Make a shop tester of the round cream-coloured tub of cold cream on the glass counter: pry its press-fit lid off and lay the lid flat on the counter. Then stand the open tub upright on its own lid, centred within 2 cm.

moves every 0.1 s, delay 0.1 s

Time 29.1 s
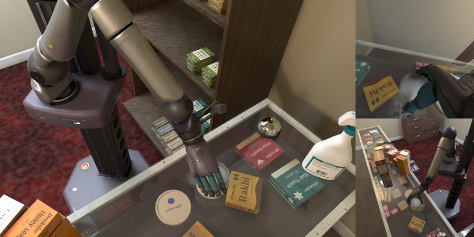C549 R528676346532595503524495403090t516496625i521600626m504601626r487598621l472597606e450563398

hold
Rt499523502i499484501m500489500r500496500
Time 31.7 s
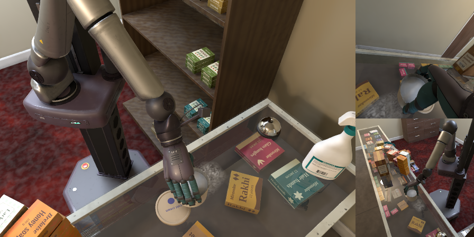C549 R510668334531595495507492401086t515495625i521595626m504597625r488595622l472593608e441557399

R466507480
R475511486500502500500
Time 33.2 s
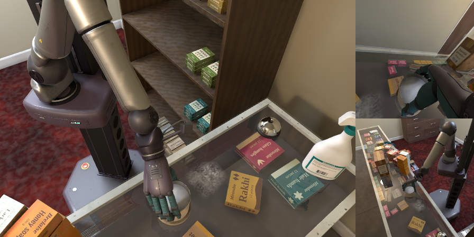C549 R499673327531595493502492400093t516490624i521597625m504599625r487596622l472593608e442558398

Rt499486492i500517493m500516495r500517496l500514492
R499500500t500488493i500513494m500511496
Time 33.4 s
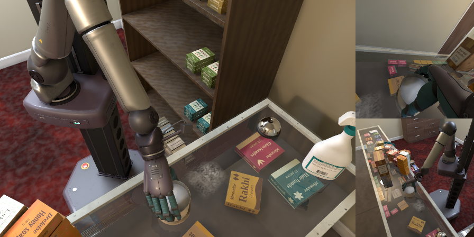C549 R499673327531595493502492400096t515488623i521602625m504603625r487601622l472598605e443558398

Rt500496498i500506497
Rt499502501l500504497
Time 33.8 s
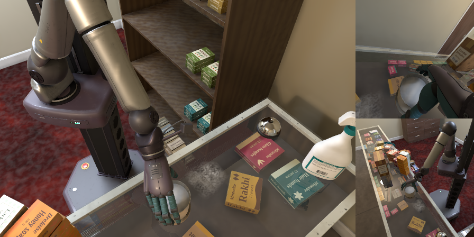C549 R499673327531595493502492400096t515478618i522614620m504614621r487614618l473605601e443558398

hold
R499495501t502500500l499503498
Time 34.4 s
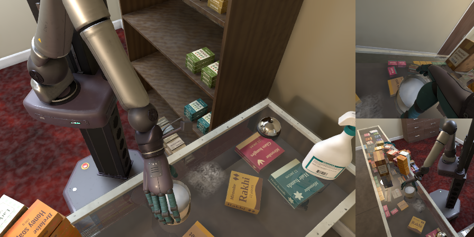C549 R498670327531595493502492400096t515481619i521614620m504614621r487614618l473607600e440556399

R482454516
R479458519l499504497
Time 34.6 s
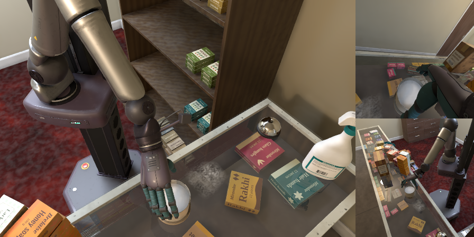C549 R497665328531595493502492400096t515481619i521614620m504614621r487614618l473607600e434553400

R478467519
R482477516
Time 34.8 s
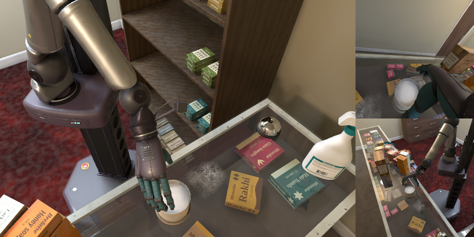C549 R494656331531595493502492400096t515481619i521614620m504614621r487614618l472608600e425549403

R487487511
R493494506
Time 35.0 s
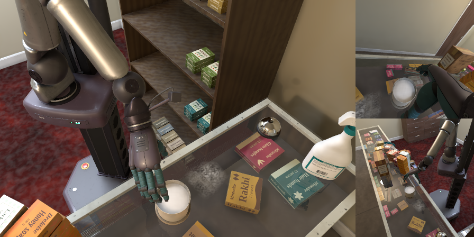C549 R491651334531595493502492400096t515481619i521614620m504614621r487614618l472609599e419547405

hold
hold
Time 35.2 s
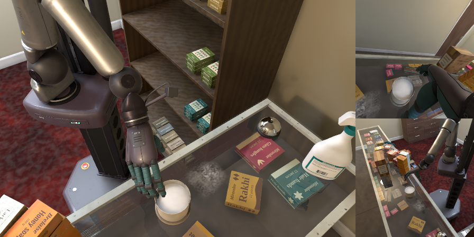C549 R489650335531595493502492400096t515481619i521614620m504614621r487614618l472609599e417546406

R499500501
hold
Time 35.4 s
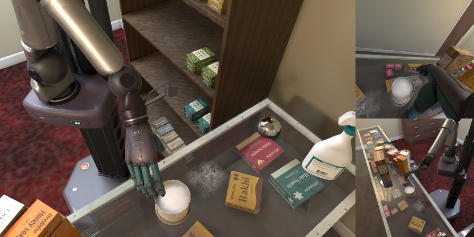C549 R489650335531595493502492400096t515481619i521614620m504614621r487614618l472609599e416546406

hold
hold
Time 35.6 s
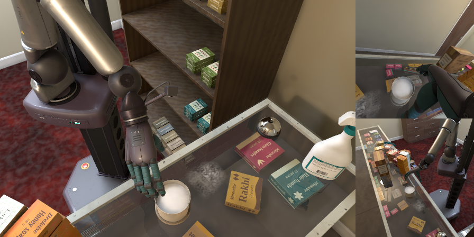C549 R489650335531595493502492400096t515481619i521614620m504614621r487614618l472609599e416546406

hold
hold
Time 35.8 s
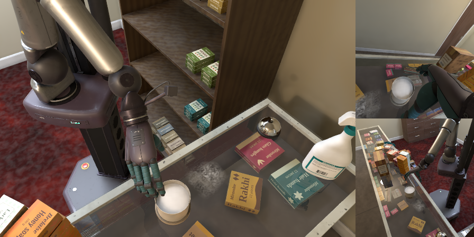C549 R489649335531595493502492400096t515481619i521614620m504614621r487614618l472609599e416546406

R499501500
hold
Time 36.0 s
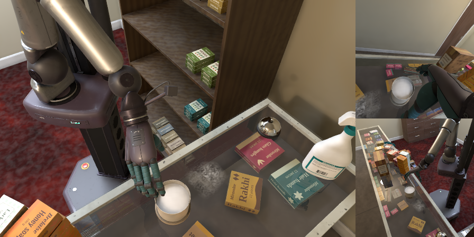C549 R489649335531595493502492400096t515481619i521614620m504614621r487614618l472609599e416546406

done
